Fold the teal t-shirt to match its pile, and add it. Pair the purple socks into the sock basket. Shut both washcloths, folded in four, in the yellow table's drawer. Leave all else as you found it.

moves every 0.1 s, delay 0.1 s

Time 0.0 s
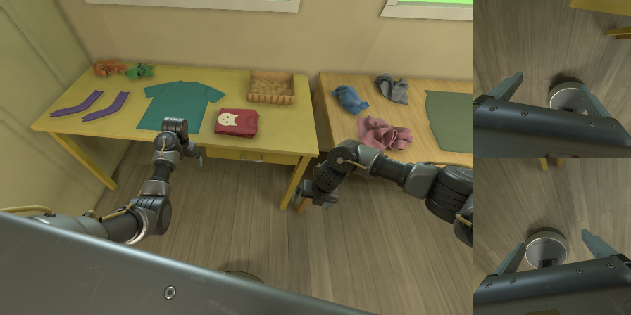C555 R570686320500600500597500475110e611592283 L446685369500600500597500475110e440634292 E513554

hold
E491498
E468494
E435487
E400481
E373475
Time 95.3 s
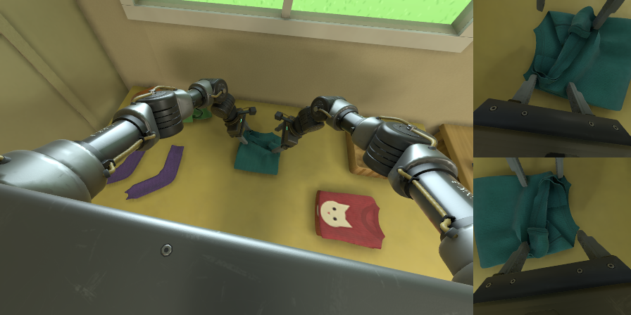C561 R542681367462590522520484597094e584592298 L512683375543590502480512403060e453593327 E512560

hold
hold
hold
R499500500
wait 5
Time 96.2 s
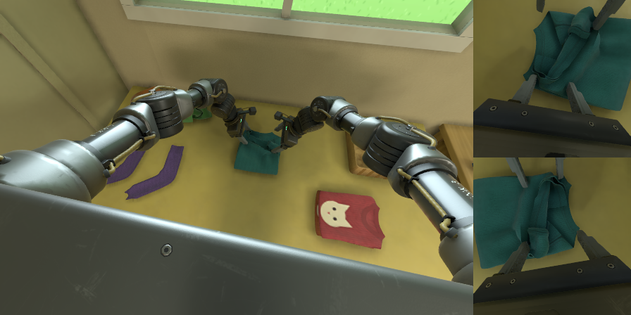C561 R541681367462590522520484597094e584592298 L512683375543590502480512403060e453593327 E512560

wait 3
R501499504502500500493 L501499504503500499495
R502499510504500499481 L502498509506500499490
R503500516506500499500 L502498515508500499500
R503500519506500499482 L503498518509500498492
R505501521507500498500 L504500519509500498493
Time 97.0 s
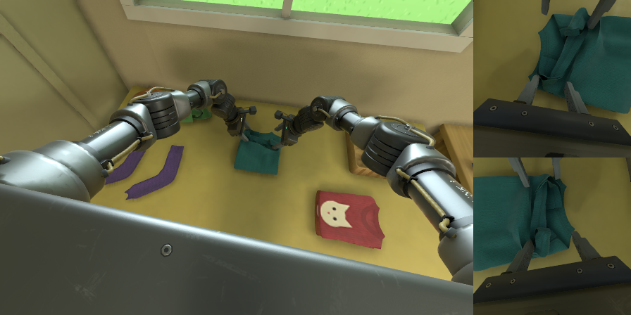C561 R542681370462589526519480596075e583592299 L513683378545589508480518404050e450594327 E512560

R504501522508500498482 L504501519508500498495
R504503521508500498500 L504501518507500499500
R504504521507500499481 L504500517507500499487
R504504519508500499500 L503500515507500499500
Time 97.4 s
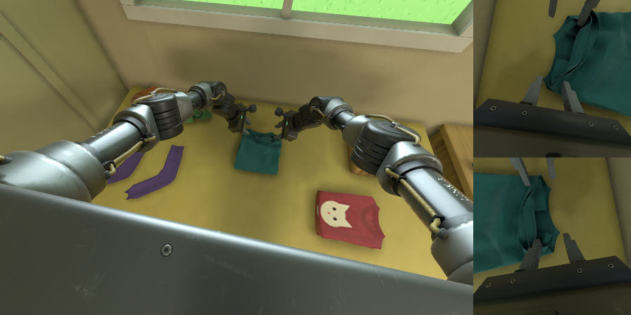C561 R544682379464587535519470593044e576592300 L514683385547587517481529406037e453594326 E512560

R502501515509500498500 L501499513508500498504
R504496508508501498506 L497493509508500498500
R507486503508501498510 L495485505508500498507
R509479500507500499500 L493480503507500499500
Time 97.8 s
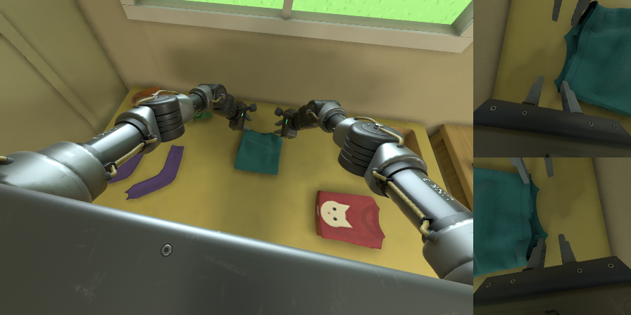C561 R545682385466583544518460590026e573593299 L515682390549583526481539410034e452595325 E512560

R507478498505500499505 L494479502506500499500
R506479498504500500500 L493480501505500499500
R506481498503500500500 L493482501504500499503
R506484499502500500500 L494484502503500499500
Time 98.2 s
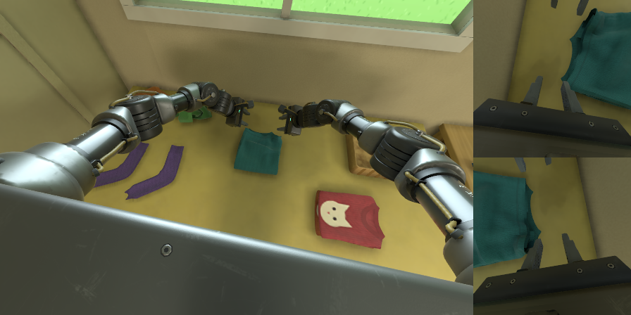C561 R548674385468580551518452586039e590593296 L512674392550580533482547414037e437596327 E512560

R504488499502500500500 L497488501
L499494500
R501498499
hold
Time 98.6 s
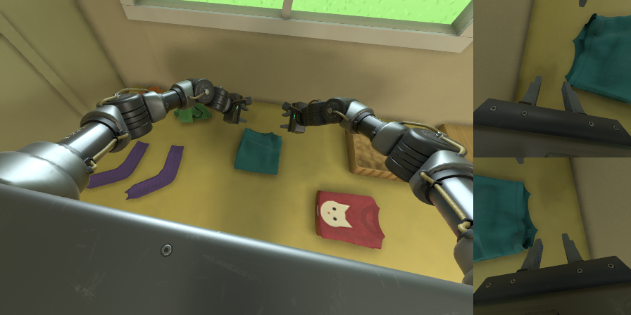C561 R550669384468578553518450585039e596592294 L510669392551579536482550415040e431595327 E512560

hold
hold
R498501495497500499500 L493497498
R495501490493500498500 L484493497500499501503
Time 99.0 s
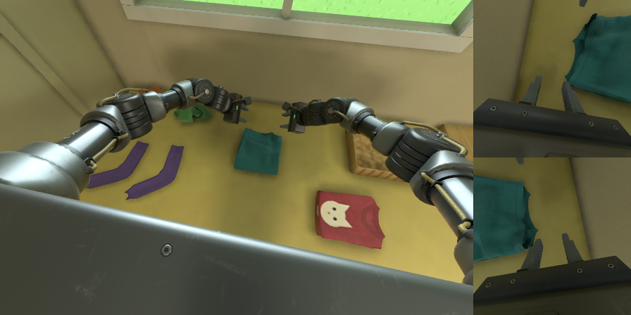C561 R550669384468578553518450585039e597592294 L511669392551579535482550415040e432595327 E512560

R491501483489501497500 L473488495500499502500
R488501478486502496500 L466486492500499502505
R487502475484502495500 L461485490499499502500
R487502474484502495497 L462486488499499502500
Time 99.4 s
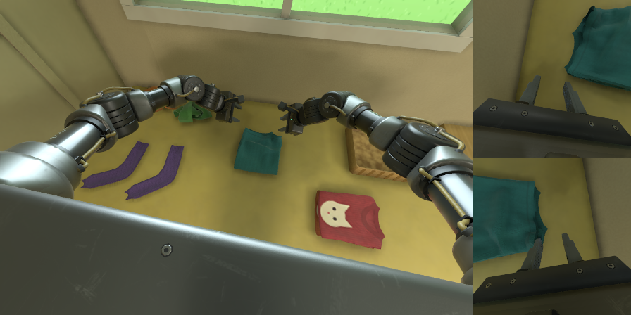C561 R547670378471586542517461591039e594589296 L501665390548580536482549415045e421594327 E512560

R487501474484502495500 L463486487499499502500
R487501474483502496500 L463488486499499502504
R487501474483502496500 L463489485499499502500
R486501474484502496500 L461491483499499503505e464489489
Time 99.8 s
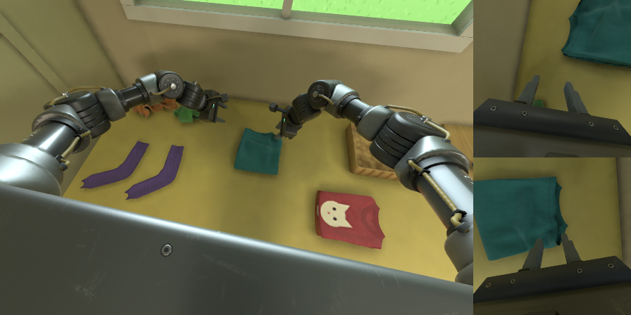C561 R542670368478595523518481596036e585586301 L486659385545581536482548414049e405591324 E512560

R485501474487501496500 L461492482500499503500e464488487
R484501474490501496500 L460492480500498503509
R485503475494500497500 L459493478500498504500
R484506476498500498500 L458493476501498505508
